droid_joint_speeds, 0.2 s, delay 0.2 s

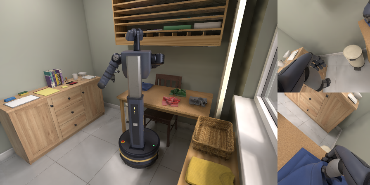R joints 68 -11 -96 36 89 -54 -30, 568 117 107, -7 -27 -96, 25 93 -28, 0, tips 17 38 124, 21 53 126, 3 49 125, -12 47 122, -28 49 109. L joints -26 30 25 129 27 -69 16, 382 417 183, 8 2 -100, -96 -25 -8, 36, tips 15 -21 124, 21 -72 125, 4 -73 125, -12 -73 121, -28 -75 109. Torso joints 763. Base. Camera -1400 -304 788, 90 19 -39, 19 -98 -3

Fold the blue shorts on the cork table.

[-0.11, -0.19, 0.06, -0.40, 0.03, 0.04, -0.25, 1.00, 0.000, 0.000, 0.000, 0.000, 0.000, 0.000, 0.000, 0.000, 0.000, 0.000, 0.000, 0.000, 0.000, 0.000, 0.000, 0.00, 0.00, 0.00, 0.00, 0.00, 0.00, 0.00, 0.62, 0.000, 0.000, 0.000, 0.000, 0.000, 0.000, 0.000, 0.000, 0.000, 0.000, 0.000, 0.000, 0.000, 0.000, 0.000, 0.000, 0.000, 0.000, 0.00]
